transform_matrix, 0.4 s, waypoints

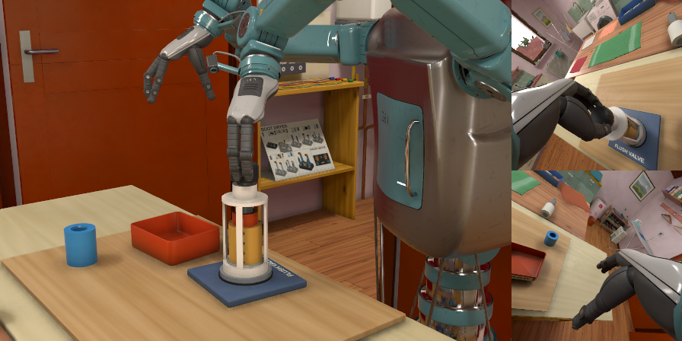R 527 -181 260, 0 0 -100, 100 0 0, 96, tips 15 -12 123, 21 106 124, 4 106 125. L 474 176 199, 0 -1 -100, -36 -93 1, 34, tips 16 -22 124, 22 -71 125, 4 -70 125. Base. Camera 670 1128 447, -21 -94 -25, -98 22 -1
right matrix: -0.001 1.000 -0.001 0.527 1.000 0.001 -0.001 -0.181 -0.001 -0.001 -1.000 0.260; gripper: 0.096; thumb: 0.015 -0.012 0.123; index: 0.021 0.106 0.124; middle: 0.004 0.106 0.125
left matrix: 0.932 -0.362 -0.002 0.474 -0.362 -0.932 -0.006 0.176 0.001 0.006 -1.000 0.199; gripper: 0.034; thumb: 0.016 -0.022 0.124; index: 0.022 -0.071 0.125; middle: 0.004 -0.070 0.125
base: 0.000 0.000 0.000

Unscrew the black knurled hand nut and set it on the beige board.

right matrix: -0.001 1.000 -0.001 0.526 1.000 0.001 0.000 -0.182 0.000 -0.001 -1.000 0.260
left matrix: 0.992 0.130 0.002 0.474 0.130 -0.992 -0.001 0.176 0.002 0.001 -1.000 0.203; gripper: 0.019; thumb: 0.018 -0.046 0.117; index: 0.020 -0.053 0.120; middle: 0.004 -0.062 0.123
